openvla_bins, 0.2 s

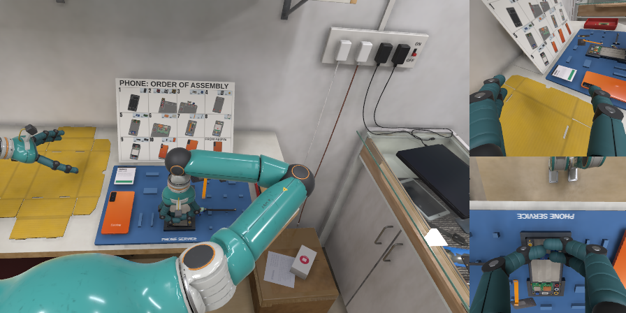R -168 188 979, -12 75 65, -98 2 -20, 0, tips 0 -11 130, 12 2 128, -12 9 131. L -514 -14 994, 60 5 80, 54 71 -45, 126, tips 0 75 145, 12 -74 147, -12 -74 147. Base. Camera 849, 11 -75 -65

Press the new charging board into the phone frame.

128 128 128 128 128 128 0 128 128 128 128 128 128 128 128 128 128 128 128 128 128 128 255 128 128 128 128 128 128 128 128 128 128 128 128
